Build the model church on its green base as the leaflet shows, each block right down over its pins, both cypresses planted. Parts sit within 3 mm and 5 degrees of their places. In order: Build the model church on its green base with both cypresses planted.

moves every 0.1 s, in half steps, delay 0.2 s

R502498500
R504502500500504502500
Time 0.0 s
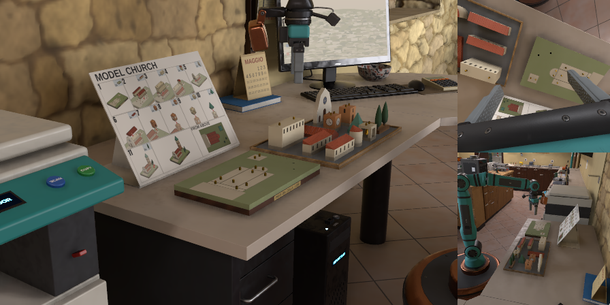C517 R541569623500600500495500400110

R506506504500512504500
R512516507501528510500
R519528515503544516460
R524538519506558519460
R529542523508564521460
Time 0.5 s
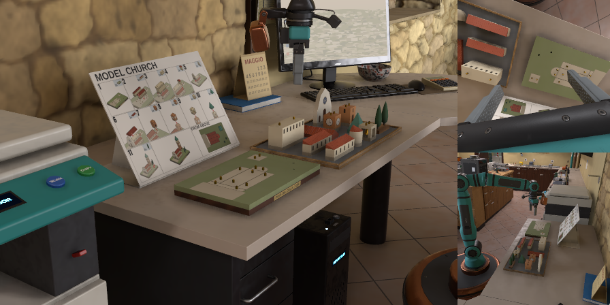C517 R542571624497600500485500401100

R528546525511568522470
R531546526513568521500
R532546528515570519500
R533546528516570518500
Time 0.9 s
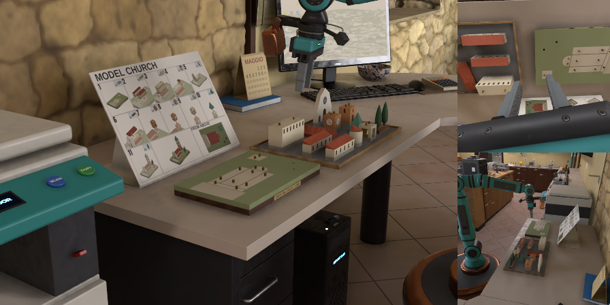C517 R546579628486599509448500414040

R534546529518570516500
R536546529521568516500
R537544528524568512500
R537544527525570509500
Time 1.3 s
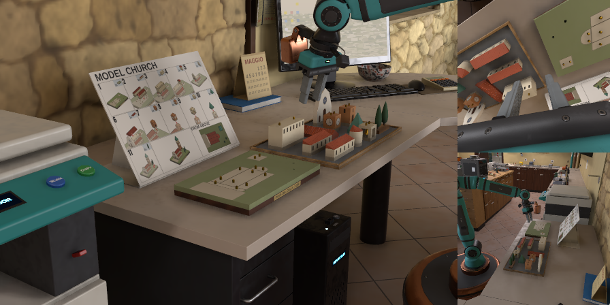C517 R552588633483595525418500443040

R538544529524570506500
R540544528524570505500
R542546527524570502500
R545544527524570499500
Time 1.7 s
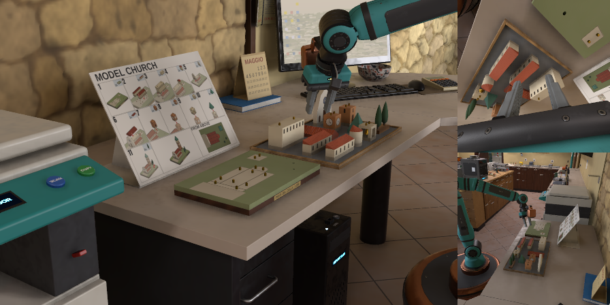C517 R557595637490591541403500477040

R545544526524570495500
R544544523523570492500
R543540521523566492500
R539536517520558490500
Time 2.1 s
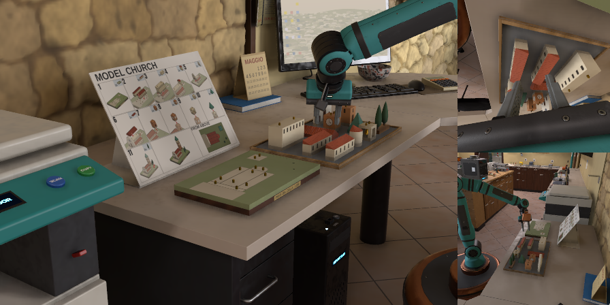C517 R565604643513583555403500524040

R532526513513544491500
R522518507509532492500
R512508503
R508504501503508497500
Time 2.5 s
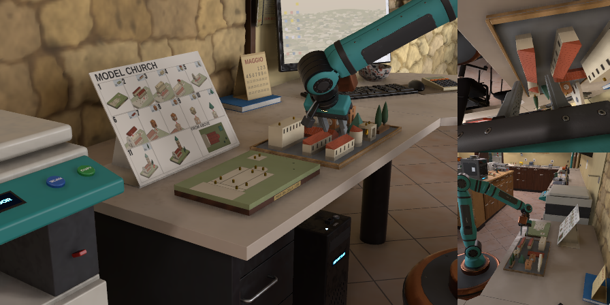C517 R571610646535576555416499554040

hold
R503498500500502500500
hold
hold
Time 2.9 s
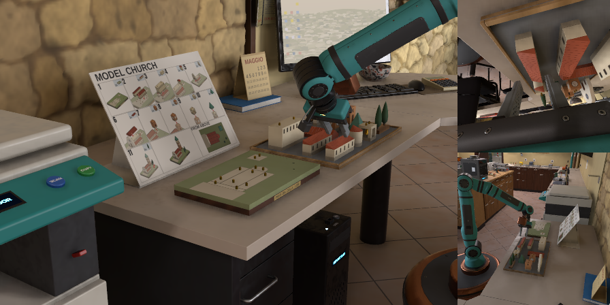C517 R573611646539574555419500559040

R504502502
R507508507
R513522515
R520538525
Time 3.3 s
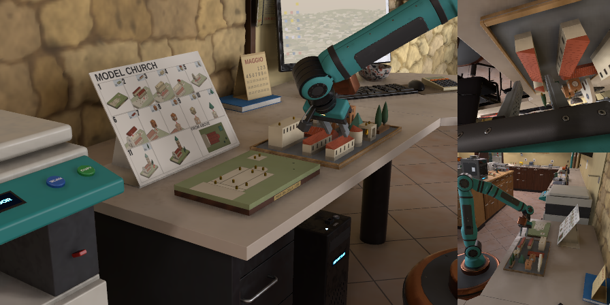C517 R573612646539574554419500559040

R520548528
R516550523500502500500
R511544515
R505532506
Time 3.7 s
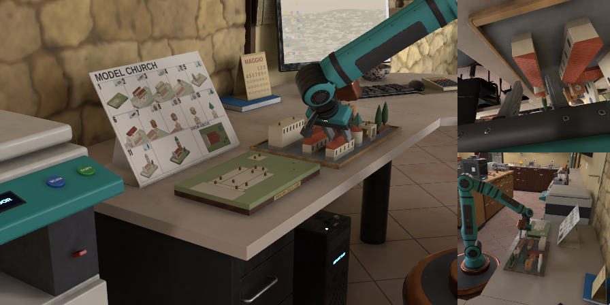C517 R575618651540574554419500559040

R503518500
hold
hold
R503498500499500501493
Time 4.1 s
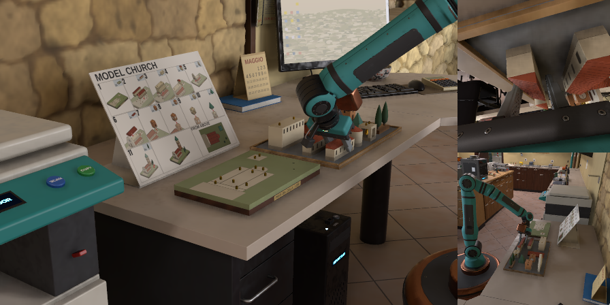C517 R576624652540574554420500560040

hold
hold
hold
R501498499500500500481
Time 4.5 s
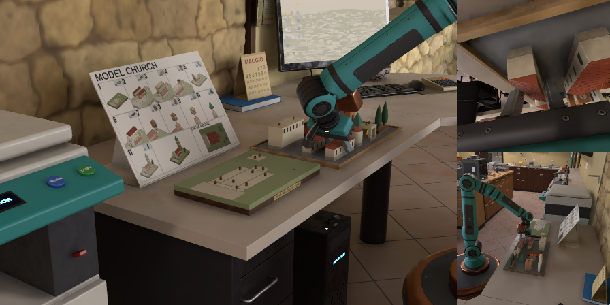C517 R576624652540575553420500560033

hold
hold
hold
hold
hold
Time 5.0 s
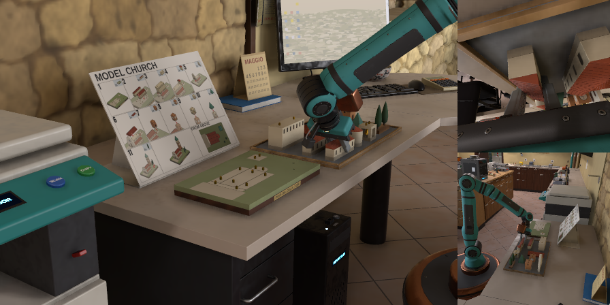C517 R576624652540575553420500560026

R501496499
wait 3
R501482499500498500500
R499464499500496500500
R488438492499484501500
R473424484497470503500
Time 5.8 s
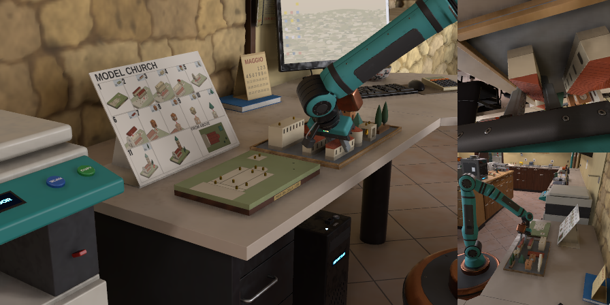C517 R576624652540575553420500560026

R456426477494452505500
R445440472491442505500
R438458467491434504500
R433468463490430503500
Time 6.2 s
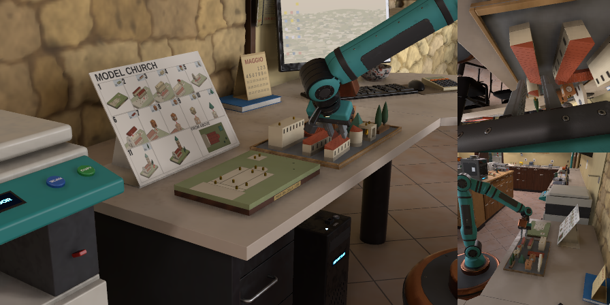C517 R571611649528577558410500543021

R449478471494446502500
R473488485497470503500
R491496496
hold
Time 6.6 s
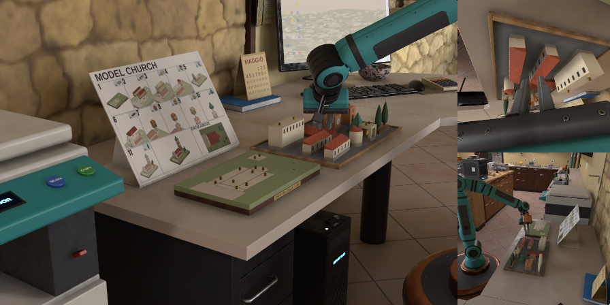C517 R561606644505580560400501508014

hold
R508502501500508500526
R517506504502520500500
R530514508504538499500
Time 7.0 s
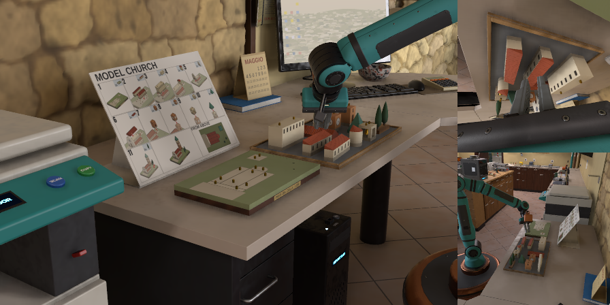C517 R560606643503580560400500505014

R540520509504554499500
R546522509504558499500
R543520508504556499500
R534514507504542498500
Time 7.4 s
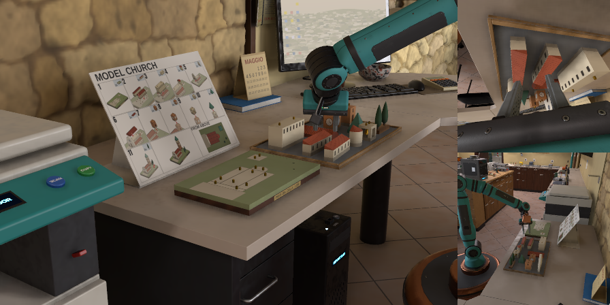C517 R565609645518579559404500529040

R523508503503530498500
R513504501
hold
R503500500500502500500
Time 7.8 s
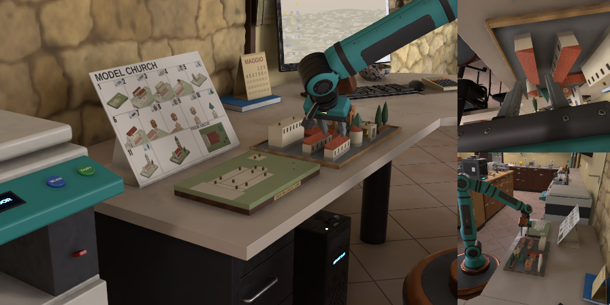C517 R570611646532578554414499551040

R502498499
hold
R503498500
R505504504
R508514511
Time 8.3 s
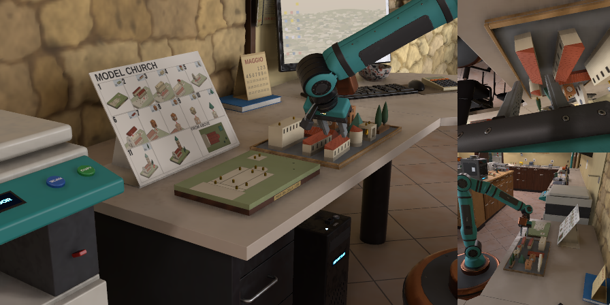C517 R571612646533578554415499553040

R514528519
R516542525
R517550522
R513550518
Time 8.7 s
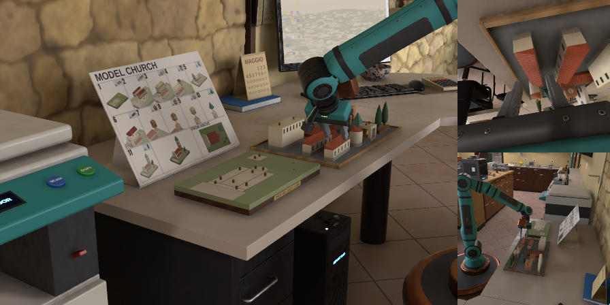C517 R572615648533578554415500553040

R507538510500500500500
R505526504
hold
hold
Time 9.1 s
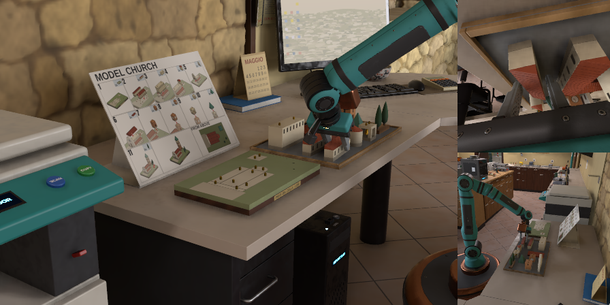C517 R574624651533578554415500553040

hold
R500498500500500500493
hold
hold
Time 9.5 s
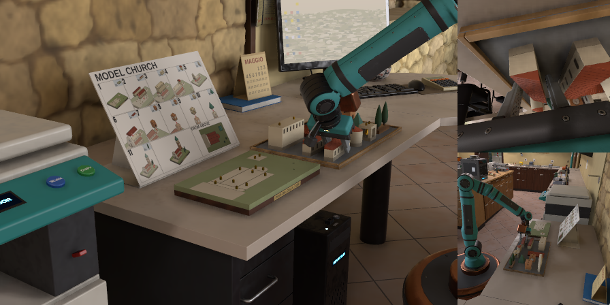C517 R574624651533578554415500553033

R502498499
R502498499500500500481
hold
hold
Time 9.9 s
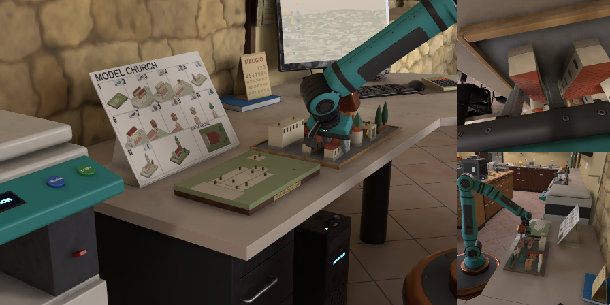C517 R574624651533578554415500553026

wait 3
R502484499
R499466498500496500500
R488440494498486501500
R475424486498472501500
R459426477497456502500
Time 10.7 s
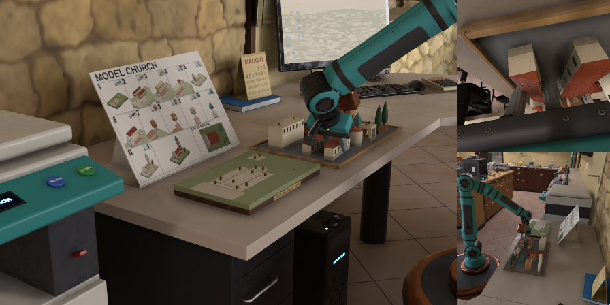C517 R574621651533578554414500552026

R445438471497442502500
R438454466495434503500
R434466464496430502500
R433474463496430501500
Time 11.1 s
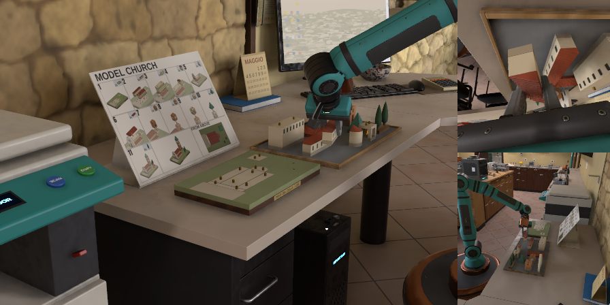C517 R566610647517579559404500527026

R435482460496428501500
R434486460496428502500
R434490457496428502500
R433494458496428502500
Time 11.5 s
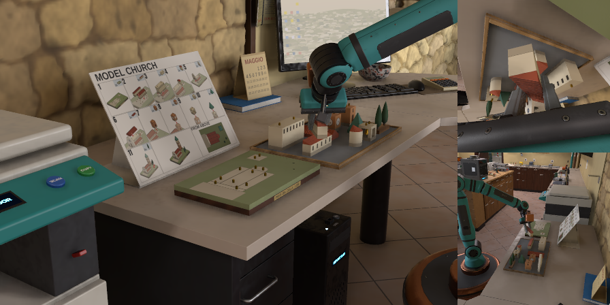C517 R554605640492581559401501485026

R434496456498426501500
R435496456497426501500
R436498454497428501500
R437500453497428501500
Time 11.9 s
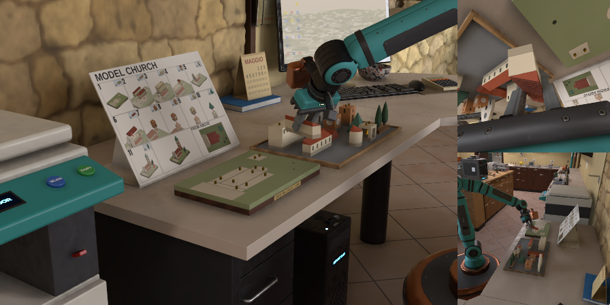C517 R543605633468582548417501444026

R439502454499430502500
R443500458500434503500
R447500461500438503500
R451502463499442503500
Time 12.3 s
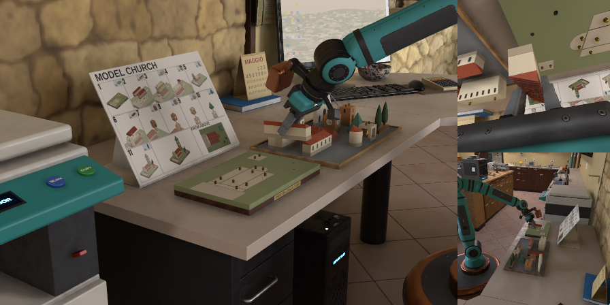C517 R533605626453582533443501418026

R456502465499446503500
R459502465499448503500
R459502467499450503500
R458504465499448502500
